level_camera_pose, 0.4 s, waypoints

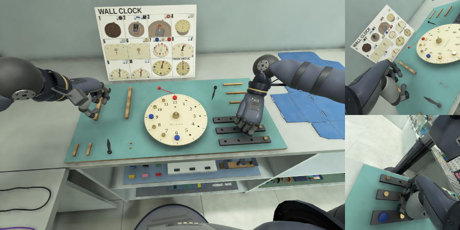R 269 496 305, 0 100 0, -33 0 -94, 1, tips 18 34 105, 19 57 108, 7 44 72, -10 40 64, -21 39 58. L -220 377 305, 0 100 0, -36 0 -93, 11, tips 17 -29 107, 18 -65 108, 7 -44 74, -10 -41 66, -21 -39 60. Camera 516, 0 80 60, 100 0 0
R567624326500600500467500406001t500500500i500500500m500500500r500500500l500500500 L445594326500600500464500407011t500500500i500500500m500500500r500500500l500500500

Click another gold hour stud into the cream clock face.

R565619326500600500467500406000t501510496i502489494m500500496r500500496l501500496 Lt501500500
